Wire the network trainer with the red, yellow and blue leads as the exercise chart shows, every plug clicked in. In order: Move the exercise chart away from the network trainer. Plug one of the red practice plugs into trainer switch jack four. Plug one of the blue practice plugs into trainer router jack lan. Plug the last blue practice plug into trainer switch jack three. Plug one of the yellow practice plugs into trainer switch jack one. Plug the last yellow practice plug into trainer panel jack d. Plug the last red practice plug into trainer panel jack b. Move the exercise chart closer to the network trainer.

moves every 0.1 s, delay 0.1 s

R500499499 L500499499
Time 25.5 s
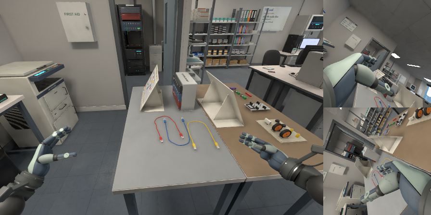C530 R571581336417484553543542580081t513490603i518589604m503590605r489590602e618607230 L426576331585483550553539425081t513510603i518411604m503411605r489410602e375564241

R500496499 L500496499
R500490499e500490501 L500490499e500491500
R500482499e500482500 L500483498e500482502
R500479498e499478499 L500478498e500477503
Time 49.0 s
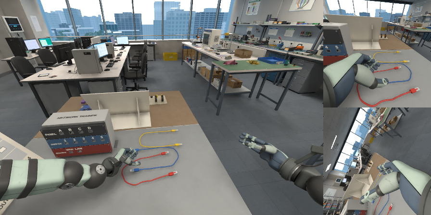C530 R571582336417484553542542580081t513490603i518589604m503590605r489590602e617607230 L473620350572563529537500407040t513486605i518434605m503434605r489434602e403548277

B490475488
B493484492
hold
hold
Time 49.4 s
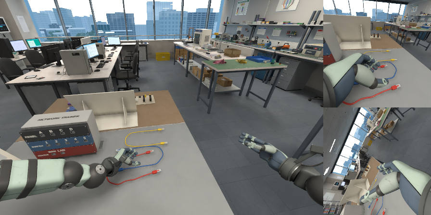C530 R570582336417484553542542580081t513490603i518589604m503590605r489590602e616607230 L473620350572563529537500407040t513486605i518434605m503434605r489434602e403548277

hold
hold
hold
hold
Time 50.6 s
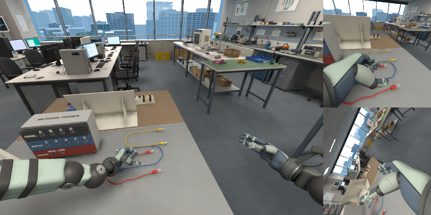C530 R571582336417484553542542580081t513490603i518589604m503590605r489590602e617607230 L474620350572563529537500407040t513487605i517433606m503435605r489435602e404548277

Lt500520499i496482498m501527467r502529473
Lt500518498i496485497m501517467r502524462
Lm501507478r502513468
Li499496499m501502491
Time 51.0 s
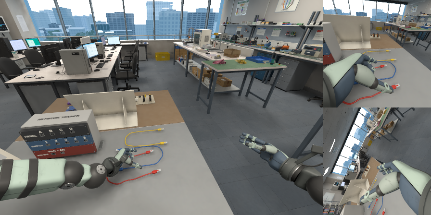C530 R571582336417484553543542580081t513490603i518589604m503590605r489590602e617607230 L474620350572563529537500407057t513508604i513413604m504462571r491465569e405548277

Lm501501494
Lm500500496r500500495
L498502505t500493501i500503501
L495506516t500489501i500506501
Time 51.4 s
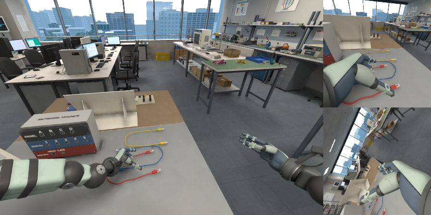C530 R571582336417484553543542580081t513490603i518589604m503590605r489590602e617607230 L474620350573563529537500407060t513510603i513411604m505463563r492467557e405548277

L493511527t500488501i500509501
L491515536500501501500t500489500i500510500
L490517541t500490500i500510500
L489517542500500501500t500489500i500510500
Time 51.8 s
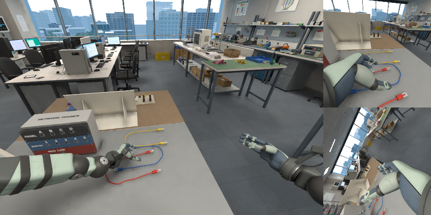C530 R571582336417484553543542580081t513490603i518589604m503590605r489590602e617607230 L471625363572563528536500407040t513496605i513423605m505463563r492466555e408553282

L491518539500500501500t500489500i500511500
L494520534t500496500i500511500
L498523525t500498500i500505500
L502525515t500499500i500505500
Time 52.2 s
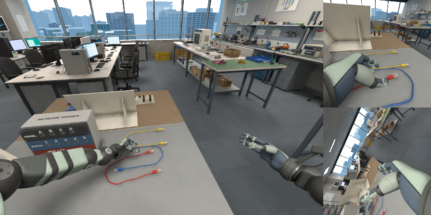C530 R571582336417484553543542580081t513490603i518589604m503590605r489590602e617607229 L468633379572564527535500406024t513486605i513436605m505463563r492466555e415563289

L504524507t500497500
L505519503t500498500
L503512501t501488498i501512498m500500498r500500499
Lt500498500i500501500m500500499r499500500
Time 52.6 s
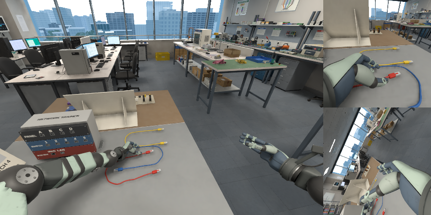C530 R571582336417484553543542580081t513490603i518589604m503590605r489590602e617607229 L470643382572564527536500407020t513484605i513439605m505463563r492466555e420572292

L499501498m500500501r500500501
Lm500500501r500500501
L499499499
L503501501500501500500t500501500
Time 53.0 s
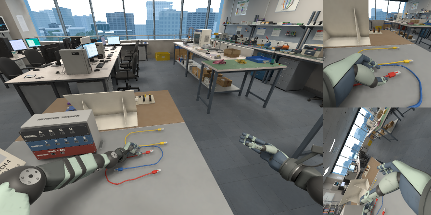C530 R571582336417484553543542580081t513490603i518589604m503590605r489590602e617607229 L471644382572564527536500407017t513482605i513440605m505463562r492466556e421574293

L511505504500502500500
L517509507500502500500t500498500
L520513509500502500500t500493499i500505499m500500499r500500499
L515514507500502500500t500499500i499500500m500501500
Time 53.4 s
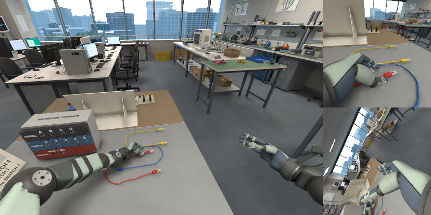C530 R571582336417484553543542580081t513490603i518589604m503590605r489590602e617607229 L476647385572564526533500406017t513481605i513440605m505463562r492466556e425577294

L507513502t500497500i500502500m500501500
L501510500t500502500i500499500m500500501
L499507498r500500501
L499504498i500499500
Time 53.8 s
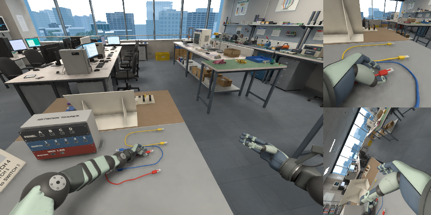C530 R571582336417484553543542580081t513490603i518589604m503590605r489590602e617607229 L479652386573564525532500405013t513479604i513442605m505464562r492466555e430583295

Lt499502500i499499501
Lt498500500
Lt499495500i500503500m500500499r500500499
Lt500490498i501507498m500500497r500500497
L499503497t500486497i501512497
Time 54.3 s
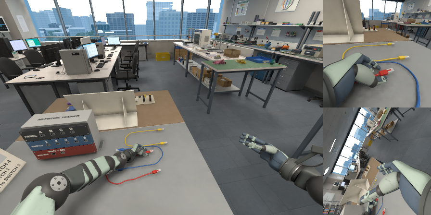C530 R571582336417484553542542580081t513490603i518589604m503590605r489590602e617607230 L479652387573564525532500405013t514479604i513443605m505464563r492466556e430584295

L499500495t500483495i501516495m500500497
L498498495i501513496m500500497r500500498
Lt500487496r500500498
Lt501490497i502510497m500500497r500500498
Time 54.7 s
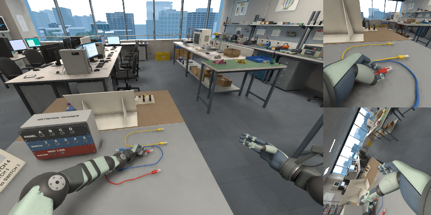C530 R571582336417484553542542580081t513490603i518589604m503590605r489590602e617607229 L479652385573564525532500405002t514470603i513448604m505464559r492466553e429583295

Lt500496499i501504499r500500498
Lt499498500i500502500m500500497r500500498
Lt500499500m500499498r500499498
L500499498t499496499i500505499
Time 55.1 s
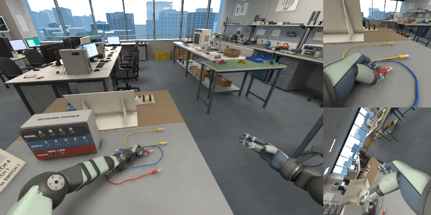C530 R571582336417484553543542580081t513490603i518589604m503590605r489590602e617607229 L478652385573564524532500405003t513471604i513447605m505463555r492466550e429583295

Lt500495499m500499499r500499499
L500496498t500494498i501507498r500499499
L499491499m500500499
L496485498501498500500r500499499
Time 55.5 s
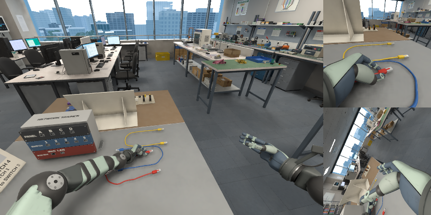C530 R571582336417484553543542580081t513490603i518589604m503590605r489590602e617607229 L479651385573564524532500405003t513470604i513448605m505462554r492465548e429582295

L492482496500495500500
L485481494500490500500
L478483492500485500500
L474485490500481500500
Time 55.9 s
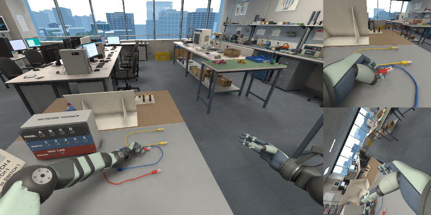C530 R571582336417484553542542580081t513490603i518589604m503590605r489590602e617607229 L474644384570564532542500409003t513470604i513448605m505463553r492464548e425575294

L473485490500480500500
L473486490500481501500t501492498i501508498
L472487490500481501500t501491497i501510497e489490494
L471487489500480500500t502489496i502512496r500500499
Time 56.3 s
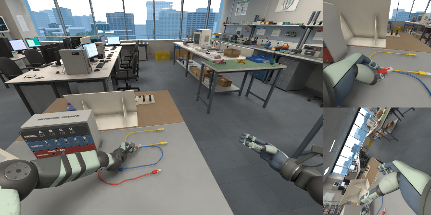C530 R571582336417484553542542580081t513490603i518589604m503590605r489590602e617607229 L463638381558565550565500424002t513470604i513448605m505463553r492464548e420567292

L469487488500480500500t501495498i501506498
L468488486500481500500t501493498i501508498
L467489486500481500500t501491497i501510497
L465490486500480500500t502489496i502511496
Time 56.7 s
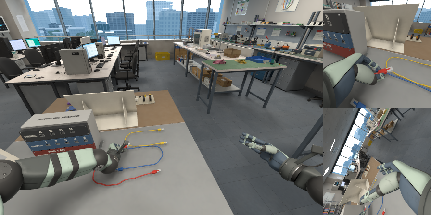C530 R571582336417484553542542580081t513490603i518589604m503590605r489590602e617607229 L449634377542564564584500445002t513470603i513448605m505463553r492464547e415564289

L464491485499480500500t501487495i502513495
L463491484499480500500t502485495i503515495
L463491484500480501500i503515494
L463491484500480501500
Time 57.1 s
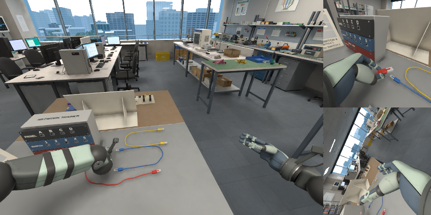C530 R571582336417484553542542580081t513490603i518589604m503590605r489590602e617607229 L434630372523565573596499471002t513470603i514449605m505463553r492464547e412563288

L463491483499480500500t501485494i501516494
L460490482498482500500e500491498
L454490480496485500500e498480494
L450488478495486500500t502487495i502514495e496473490
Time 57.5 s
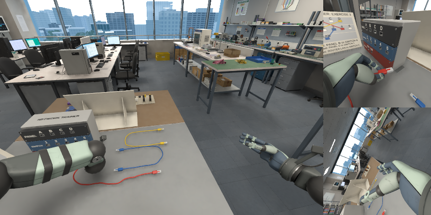C530 R571582336417484553542542580081t513490603i518589604m503590605r489590602e617607229 L417626365503566575600499497001t512469603i513448605m505463553r492464547e412562287

L449488477494486500500t502492498i502509497m500499499e497473489
L456490486495488500500t502491497i502511497e502479493
L466494501496492500500t501494498i501507498e506490499
L478498512498496500500
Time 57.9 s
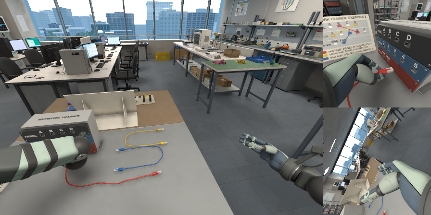C530 R571582336417484553543542580081t513490603i518589604m503590605r489590602e618607230 L398622359490571569599499514003t512470604i513448605m505462552r492464547e411552283

L489500516499498500500
L496501512t501493498
L499500505
hold
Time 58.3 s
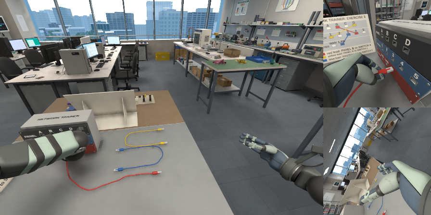C530 R571582336417484553543542580081t513490603i518589604m503590605r489590602e617607229 L394622364488573568599500517003t512471604i513448605m505462552r492464547e413552285

hold
hold
hold
hold
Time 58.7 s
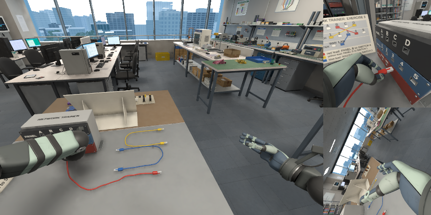C530 R571582336417484553543542580081t513490603i518589604m503590605r489590602e617607229 L394622364488572568599500517003t512471604i513448605m505462552r492464547e413553285

L499500498
hold
hold
hold
L499501503t501490497i501510497m500500501
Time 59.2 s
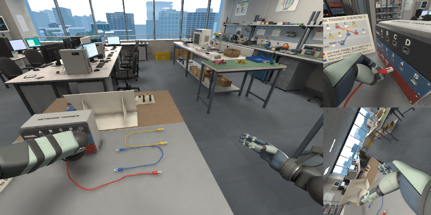C530 R571582336417484553543542580081t513490603i518589604m503590605r489590602e617607229 L393622364488572568599500517003t512471604i513448605m505462552r492464547e413553285

L500502508501498499500t501489497i502510497
L501504512501497499500
L501504513501497499500i502511497
L500502511
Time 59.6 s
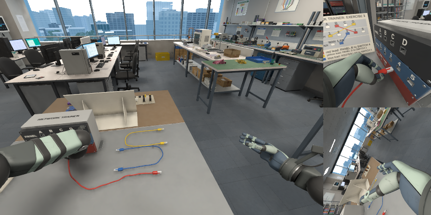C530 R571582336417484553543542580081t513490603i518589604m503590605r489590602e618607230 L394623367488572568598499519002t512470604i513448605m505462553r492464547e416555287

L499500508
L497499506
L497500505
L498500505t502488496i502512495
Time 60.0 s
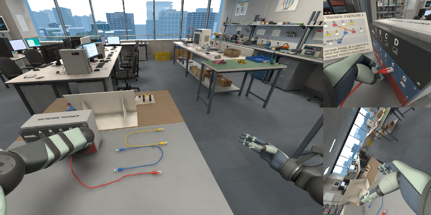C530 R571582336417484553543542580081t513490603i518589604m503590605r489590602e617607229 L393624372487572568598498521002t512470604i513448605m505462553r492464547e419558289

L499500505
Lt503486495i502515494
Lt504483493i502517493
Lt504481492i503519492
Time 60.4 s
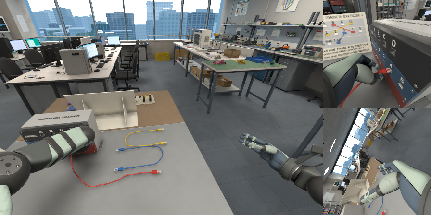C530 R571582336417484553542542580081t513490603i518589604m503590605r489590602e617607230 L393624374487572568598498521002t511470604i514449605m505462553r492464547e420559291

Lt505478491i504521491
L499499500t505477489i504524489
hold
hold
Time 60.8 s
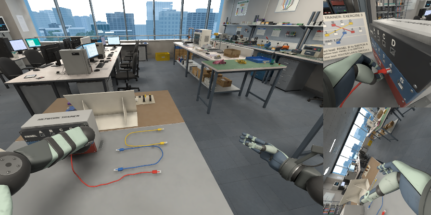C530 R571582336417484553543542580081t513490603i518589604m503590605r489590602e617607230 L393624374487572568598498521001t511469604i514449605m505462553r492464547e420559291

hold
hold
hold
hold
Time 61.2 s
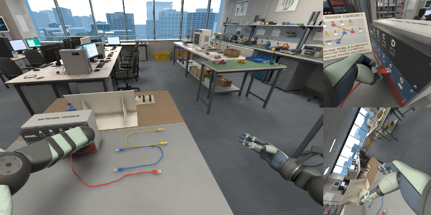C530 R571582336417484553543542580081t513490603i518589604m503590605r489590602e617607230 L393624374487572568598498521001t511469603i514449605m505462553r492464547e420559291

hold
Lt506478490
hold
hold
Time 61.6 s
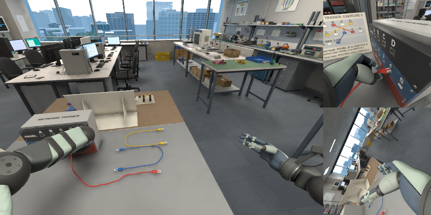C530 R571582336417484553543542580081t513490603i518589604m503590605r489590602e617607230 L393624374487572568598498521001t511469603i514449605m505462553r492464547e420559291

hold
hold
L500500499508500501500
L500501499516501503500t506482492i502519492
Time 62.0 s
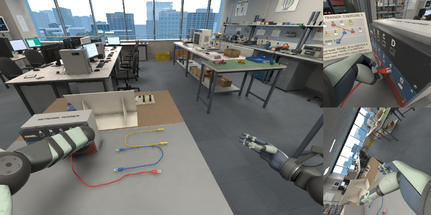C530 R571582336417484553543542580081t513490603i518589604m503590605r489590602e617607230 L393624374487572568598498521001t511469603i514449605m505462553r492464547e420559291

L500502499519501504500t506485494i502516494
L500502499519501504500t505488496i501513496
L500502499520501504500t505489496i502511496
L500502499520501504500t502490497i501512496
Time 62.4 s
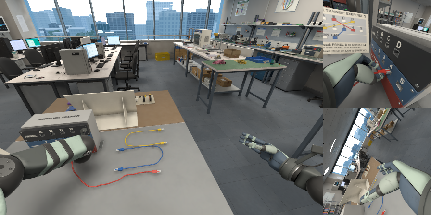C530 R571582336417484553542542580081t513490603i518589604m503590605r489590602e618607230 L393624374484553583598498520002t512469604i514448605m505462553r492464547e417560290

L500502500520501504500t502491497i502511497
L500502500520501504500i502510497
L500502500521501505500
L500501500520501504500t502492498i501509497
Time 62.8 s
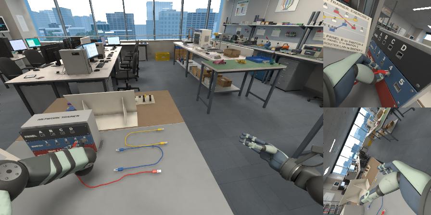C530 R571582336417484553543542580081t513490603i518589604m503590605r489590602e618607230 L393625374483528594598499518002t511470604i513448605m505462553r492464546e416566290

L500500500513501503500
hold
hold
hold
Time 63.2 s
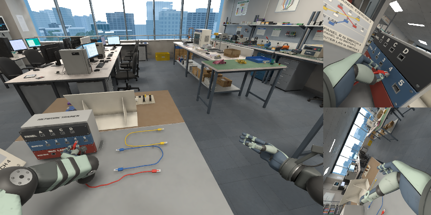C530 R571582336417484553543542580081t513490603i518589604m503590605r489590602e618607230 L393625374483511598599499517003t511470604i513448605m505462553r492464546e417572291

hold
L500497501502500497500t503489496i502512496m500501500r500500501
L501497502502500495500t504479491i504522491m500501501r500500502
L500497504t506468483i507532482
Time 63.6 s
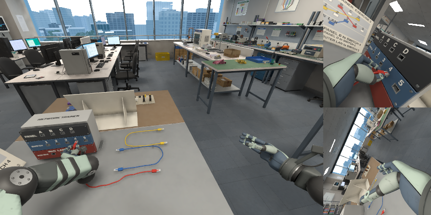C530 R571582336417484553543542580081t513490603i518589604m503590605r489590602e617607230 L393625374483510598598498517002t511470604i513448605m505462553r492464546e417572291

L500497507501500498500t507468483r500500501
L500497509m500500499
L500498511t507469483i507532482r500500499
L500499511i507533481
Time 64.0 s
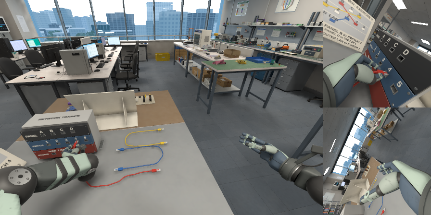C530 R571581336417484553542542580081t513490603i518589604m503590605r489590602e617607231 L393625375483511598598494518000t509468603i513448605m505463554r492464548e417572292

L500499511
L500499508
hold
hold
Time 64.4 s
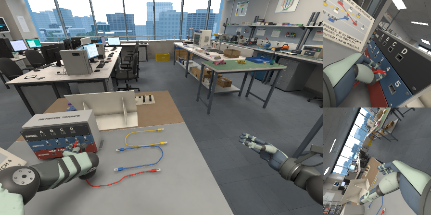C530 R571581337417484553543542580081t513490603i518589604m503590605r489590602e617607231 L393625377483511598598494518000t509468603i513448605m506463553r492464546e418573293

hold
L500499504
L500499500
L500499498
L501499497
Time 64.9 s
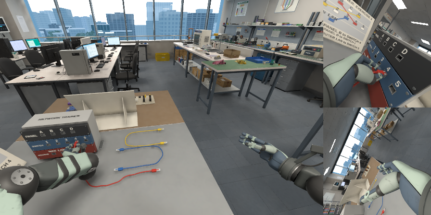C530 R571582337417484553543542580081t513490603i518589604m503590605r489590602e618607231 L393625376483510598598494518000t509468603i513448605m506463553r492464546e418572292

L501498497
hold
hold
hold
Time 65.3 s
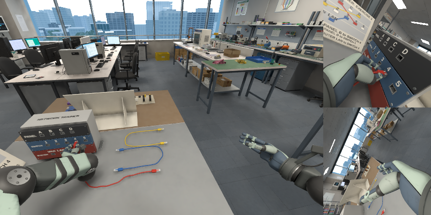C530 R571582336417484553543542580081t513490603i518589604m503590605r489590602e618607229 L394624375483510598598494518000t509468603i513449605m506463553r492464546e417571291

Ri499500500m500494500r500499500
Ri497500500m500472495r500483501
Ri496500500m501453477r501456489
Ri496500500m502457464r502447464
Rm502476467r502464455
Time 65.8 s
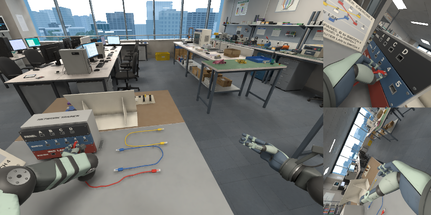C530 R571582336417484553543542580073t513490603i515589604m503561599r490570602e618607229 L394624375483510598598494518000t509468603i513449605m506463553r492464546e417571291

Rm501492481r501487466
hold
Rm500499495r500500495
R502500498500500499500t500501501i500498501m500500496
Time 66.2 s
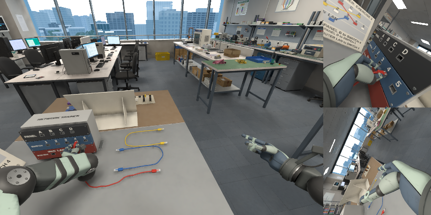C530 R571582336417484553543542580060t513489603i513588604m505536566r491533558e618607229 L394624375483510598598494518000t509468603i513449605m506463553r492464546e417571291

R512505495500499496500t500505501i500495501 Lt506478490i504524488m500500502r500500502
R525511491500499492500t500508501i500492501 Lt504498498i501506497m500501506r500501505
R536517487499498488500t500511501i500490500 L501498496t503513501i499492500r500502506
R542520486499498485500t500510501i500490500 Lt503515501i498490500r500501505
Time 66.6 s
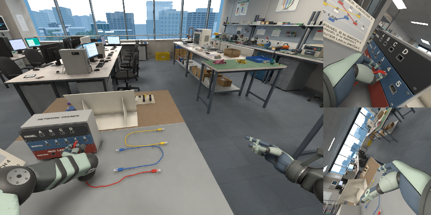C530 R576584334415489552544540580054t513493604i513582606m505536562r491533556e617607226 L394625375483510598598494517001t510469604i514448605m506463555r492465548e417571291

R545521485499498484500t500507500i500490500 L500498496t503515501i499490501m500501503r500500507
R546522486499497484500t500506499i500489500 L499498496t501506500i500495500m500501503r500500506
R545522487499497484500t500507499i500489500 L500495489t500501500i500499500m500499503r500500506
R541520487499498485500t500508499i500496500 L501491482i500501500
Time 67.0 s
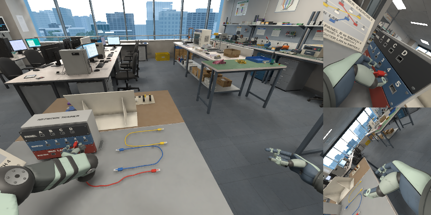C530 R595594329413509549549531581036t513504605i513569606m505536562r491533556e616605220 L394624374483510598598494517020t513484604i513438605m506465560r492466556e416571291

R530514489500498488500t500509500i500496500 L502490480
R519508492500499492500t500499500 L502491483i500501500r500500498
R513506495500499495500t500507499i501488498m500500499r500500499 L502492485500499500500r500500497
R512506496500500496500t499500500i500499500m501500500r500501500 L501492486499499500500r500500497
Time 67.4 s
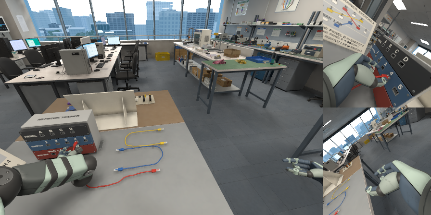C530 R608601325415524546551523583024t513513605i513563606m505536562r491533556e617601218 L395620367483510598598494517019t513483604i513438605m506463562r492466559e412568289

R512505496500500495500t500504500 L502493485
R512505495500499495500t500507499i500497499 L507497486499501499500e517485506
R513506494499499494500t501518496i501484495m500500498r500500498 L504494483499499499500e544468514
R526513492499499491500t500501500i500502500m499500500r500499500 L500484472496493499500e550457510
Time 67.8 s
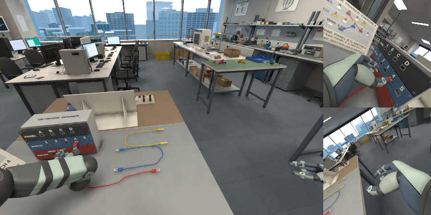C530 R614604323416530546552520583019t513516604i513559605m506536562r491534555e618598217 L397618361484512598598493517019t513483604i513439605m506463562r492466556e412566288

R538519489499498487500 L499479460491487497500e542455500
R543521486500498485500r500500501 L500480453488484495500e534457493
R543520485499498484500 L500481451487484495500e530457487
R544521486499498483500i499501500 L500483451487484495500e529458483
